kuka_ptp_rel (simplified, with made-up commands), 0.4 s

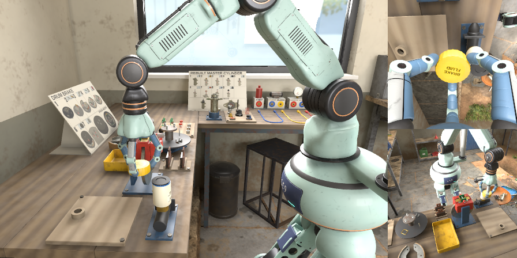R joints -8 30 90 -2 52 -133, 528 77 163, 0 -1 -100, -79 61 -1, 52, tips 0 -33 146, 30 17 146, -30 17 146. Torso joints 279. Base. Camera 421 731 486, -6 -95 -32, -100 6 0

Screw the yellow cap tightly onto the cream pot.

PTP_REL {A1 -2.77, A2 -4.41, A3 8.37, A4 -0.66, A5 -3.87, A6 -20.22}
GRIP(37.8)
